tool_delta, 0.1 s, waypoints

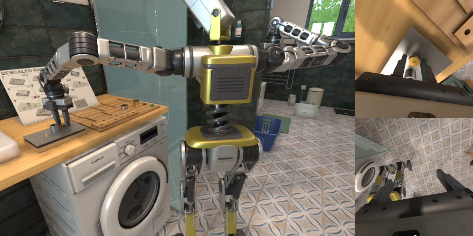R 484 127 1018, 0 100 0, 100 0 6, 110. L -518 321 765, 0 100 0, 98 0 -19, 35. Base. Camera 1257, -1 37 93, 100 2 0

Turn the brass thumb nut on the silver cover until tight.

R500500500500500501500 L500500500499501445500 B500500500
